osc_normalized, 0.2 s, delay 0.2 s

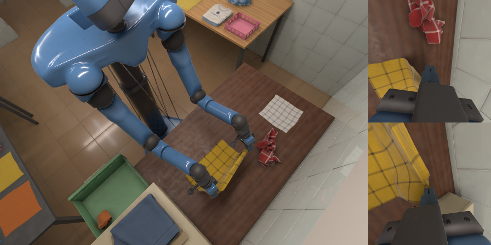R 681 -129 173, 50 0 -87, 86 -10 49, 2. L 658 193 173, 50 0 -87, 84 -24 49, 2. Base. Camera 686 -232 1232, -35 24 -90, 70 71 -8

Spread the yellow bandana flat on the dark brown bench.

[0.069, -0.005, -0.081, 0.015, 0.013, -0.011, 1.00, 0.071, -0.003, -0.081, 0.032, 0.013, -0.046, 1.00, 0.000, 0.000, 0.000]
